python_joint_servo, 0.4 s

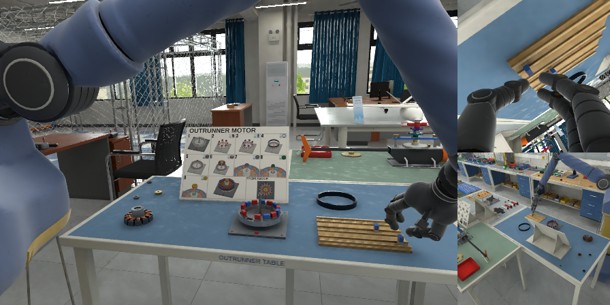R joints 5 118 -97 90 48 25 61, 259 -1004 58, 65 5 -76, 50 72 48, 14, tips 0 -19 177, 15 18 178, -15 17 178. Torso joints 656. Base. Camera -493 -601 441, 97 6 -23, 6 -100 -4
arm.servo_j([0.082, 2.056, -1.702, 1.571, 0.836, 0.430, 1.070])
arm.gripper.move(0.014)
arm.move_thumb(0.000, -0.019, 0.177)
arm.move_index(0.015, 0.018, 0.178)
arm.move_middle(-0.015, 0.017, 0.178)
torso.move(0.656)
base.move(0.000, 0.000, 0.000)

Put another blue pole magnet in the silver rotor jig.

arm.servo_j([0.085, 2.035, -1.705, 1.564, 0.832, 0.420, 1.059])
arm.gripper.move(0.012)
arm.move_thumb(0.000, -0.016, 0.177)
arm.move_index(0.015, 0.015, 0.178)
arm.move_middle(-0.015, 0.015, 0.178)
